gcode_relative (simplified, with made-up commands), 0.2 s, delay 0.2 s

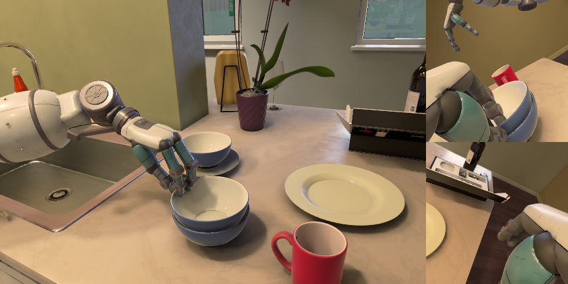R 823 -101 273, 0 0 -100, 100 0 0, 119, tips 21 -14 152, 30 130 154, 6 130 155. L 610 331 96, 15 -40 -90, -31 85 -43, 0, tips 21 -47 153, 30 -67 154, 6 -68 155. Camera 336 -134 428, 57 71 -40, 76 -64 -6

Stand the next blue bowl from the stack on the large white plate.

T2 G91 G1 X0.4 Y-0.3 Z17.9 A-3.0 B-1.1 C0.0 S0.5
T2 M100 (thumb) 0.1 0.8 0.8
